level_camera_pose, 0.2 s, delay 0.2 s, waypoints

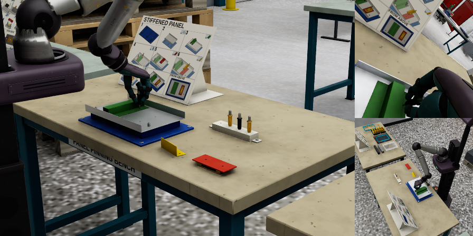R -140 577 1887, 9 100 -2, 87 -7 48, 6, tips 15 34 125, 24 55 126, 7 55 126, -10 40 64, -21 40 58. Camera 653, -1 32 95, 100 2 0
R465644722509600498587493548006t500500500i500500500m500500500r500500500l500500500

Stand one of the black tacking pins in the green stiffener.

R465644722508600498587493548019t500494500i500508500m500508500
